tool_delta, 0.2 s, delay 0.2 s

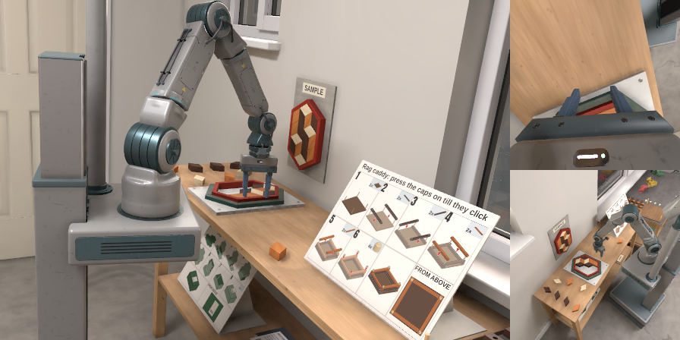R 47 512 1559, 0 100 -5, -99 -1 -15, 57. Base. Camera 585, 2 27 96, 100 -9 0

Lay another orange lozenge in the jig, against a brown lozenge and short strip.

R599493506501499484500 B500500500
